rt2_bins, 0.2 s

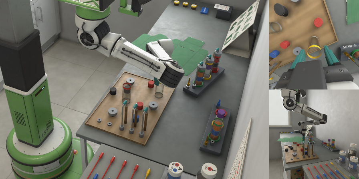R 562 337 927, 0 0 -100, 31 95 0, 66. Base. Camera 938 -1114 2121, -26 71 -65, 92 38 6

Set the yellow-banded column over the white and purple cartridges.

0 128 128 117 128 128 128 75 128 128 128
